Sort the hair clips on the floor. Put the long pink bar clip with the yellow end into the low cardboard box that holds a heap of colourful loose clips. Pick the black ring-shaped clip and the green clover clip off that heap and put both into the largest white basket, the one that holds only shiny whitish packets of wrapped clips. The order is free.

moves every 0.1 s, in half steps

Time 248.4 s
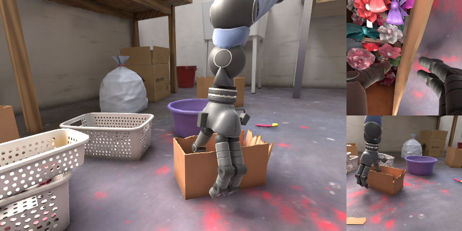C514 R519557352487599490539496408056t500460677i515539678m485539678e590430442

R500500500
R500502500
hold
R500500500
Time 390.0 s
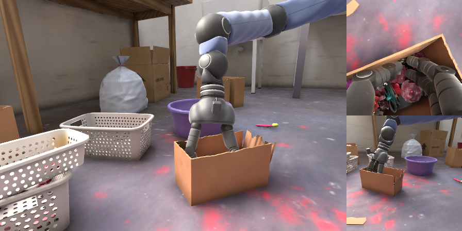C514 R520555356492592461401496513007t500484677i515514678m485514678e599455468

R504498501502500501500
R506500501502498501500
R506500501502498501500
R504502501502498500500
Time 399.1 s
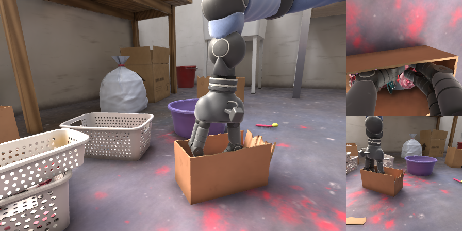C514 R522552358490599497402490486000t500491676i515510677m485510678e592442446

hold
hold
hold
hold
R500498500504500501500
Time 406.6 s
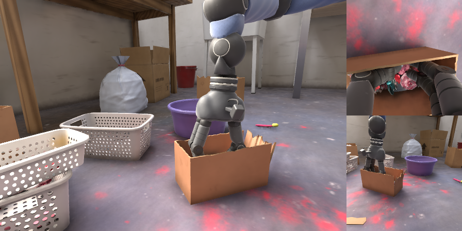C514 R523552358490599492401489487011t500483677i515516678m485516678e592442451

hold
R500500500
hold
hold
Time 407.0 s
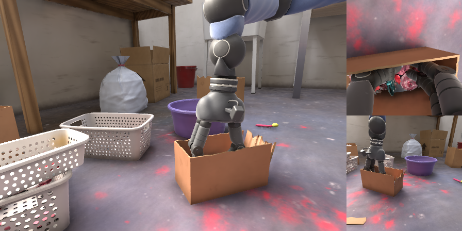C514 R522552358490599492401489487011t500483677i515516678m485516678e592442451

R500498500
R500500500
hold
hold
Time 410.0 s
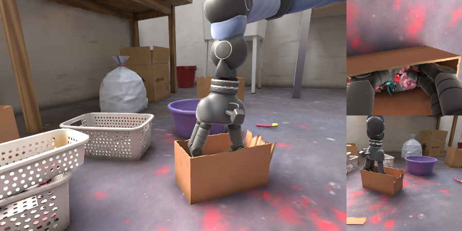C514 R522553359489599496402488487011t500483677i515516678m485516678e592442448

hold
hold
hold
hold
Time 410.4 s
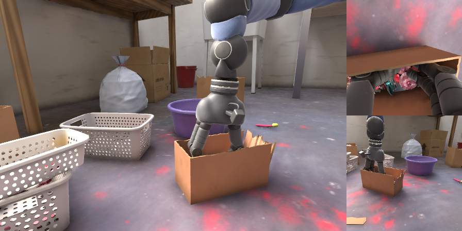C514 R522553359489599496402488487011t500483677i515517678m485516678e592442448

R500498500504500501500
R500498502507500502500
R500498502507500502500
R499498502
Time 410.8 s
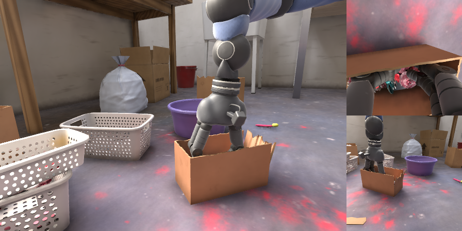C514 R522553359487599499402487487011t500483677i515516678m485516678e592442446

R498498500504500501500
hold
Ri500499500
hold
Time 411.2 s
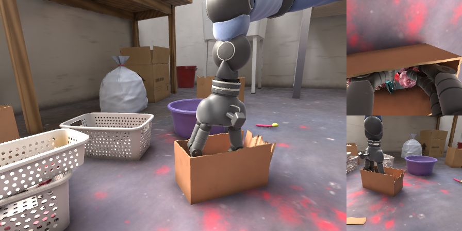C514 R522553359487599501402487486011t500483677i515517678m485516678e591441444

hold
R500496500
R500492500
R500488500
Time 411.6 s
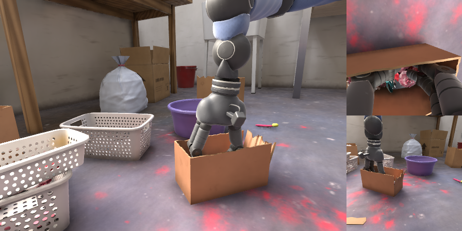C514 R522553359487599501402487486011t500483677i515516678m485516678e591441444

R500486498496502499500
R498486499489506497500
R496488501485508496500
R496488501486506495500
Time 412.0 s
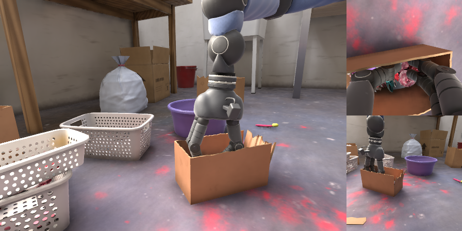C514 R521550359490599493401489492011t500483677i515516678m485516678e592442449

hold
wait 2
R500496500
hold
R500496500496502499500
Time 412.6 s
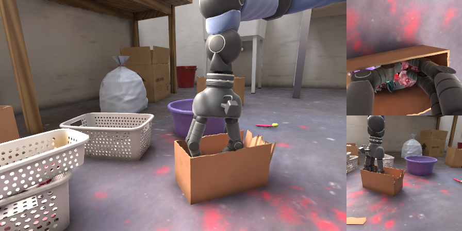C514 R521550359490599492401490492011t500483677i515516678m485516678e592442450

R498496500489506498500
R497496503483510496500
R496498501476514494500
R496500501471514493500
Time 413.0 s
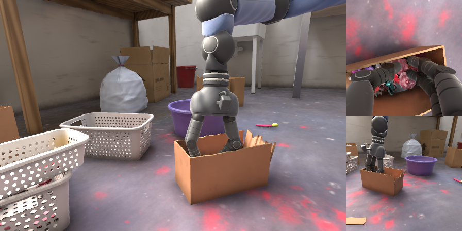C514 R520550358493598480400493501011t500483677i515516678m485516678e594445457

R496500501471514493500
R498502500476512494500
R498500500485508496500
R499500502491504498500e508512515
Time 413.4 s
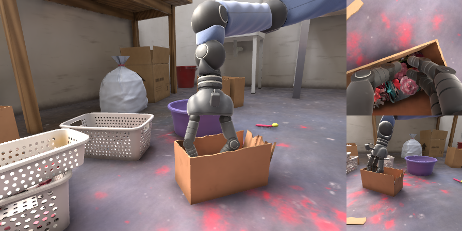C514 R520550358495593465401499510011t500483677i515516678m485516678e598451465

R500498500496502499500
hold
hold
hold
hold
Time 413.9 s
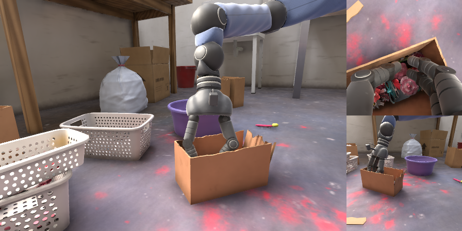C514 R519551358495593463401499511011t500483677i515516678m485516678e598452466

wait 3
R503498495t500502499i500498499m500499499
R502502493498500500500m500498499
R502506493t500501500m500499500
R503506495t500501500m500499500
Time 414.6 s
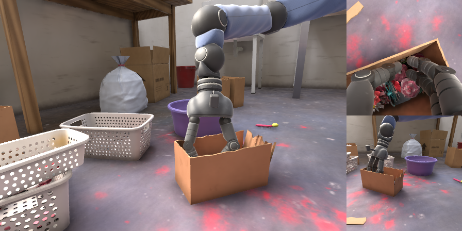C514 R520552357495592462401499511008t500484676i515514678m485514677e598453466

R503502495t500501500i500499500
R501502498
hold
Rt500501500
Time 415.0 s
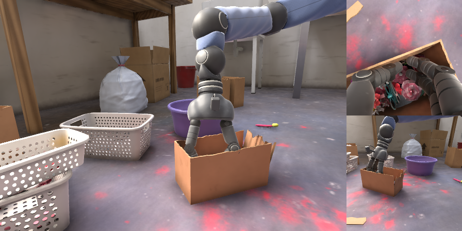C514 R520553356495592462401499511007t500485676i515514678m485514678e598453466

hold
Ri500499500m500499500
hold
Rt500499501i500500501
hold
R500496502
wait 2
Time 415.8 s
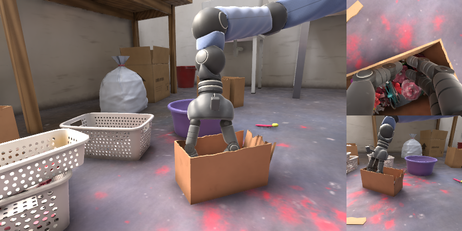C514 R520553357495592462401499511006t500485677i515514678m485513678e598453466

hold
R500500500
R500502500
R500502500
R500502500
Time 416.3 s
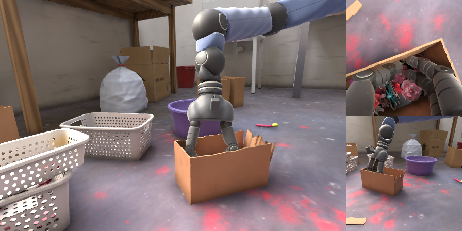C514 R520554357495592462401499511006t500485677i515514679m485513678e598454466

R502502500
R500502500
R500500500
R500500500m500501501
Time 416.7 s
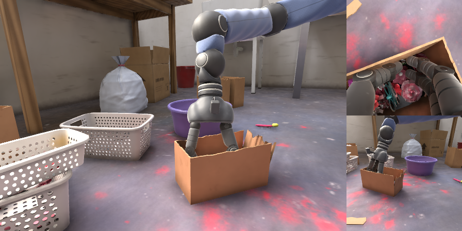C514 R520555357495592462401499511006t500485677i515514678m485513678e598454465

R500500500
hold
hold
hold
hold
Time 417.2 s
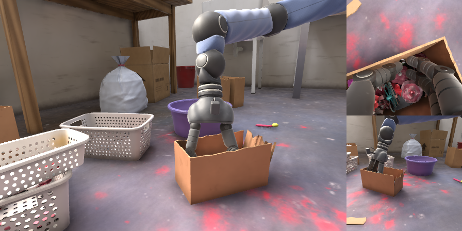C514 R520555357495592462401499511007t500485677i515514678m485514678e598454465

Rt500506500i500494500m500495500
hold
Rt500506500i500494500m500494500
R500498500t500502499i500498499m500499499
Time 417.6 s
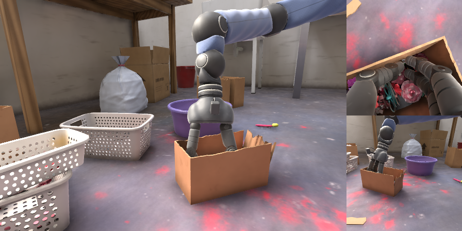C514 R520555357495592462401499511000t500489677i515511679m485510679e598454465

Rt500502498i500497498m500499499
Rm500500499
hold
hold
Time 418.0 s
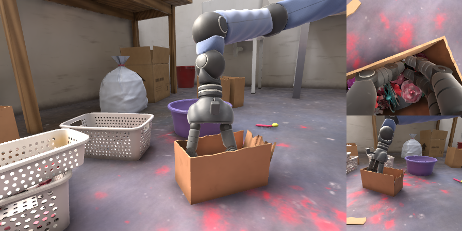C514 R520555357495592462401499511000t500489676i515511679m485510678e598455465

R500496500
R500494500
R500490500
R500490500
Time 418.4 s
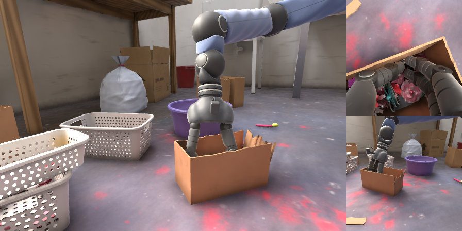C514 R520555357495592462401499511000t500489676i515511679m485510678e598454466

R500490500
R500490500
R500488500
R500488500
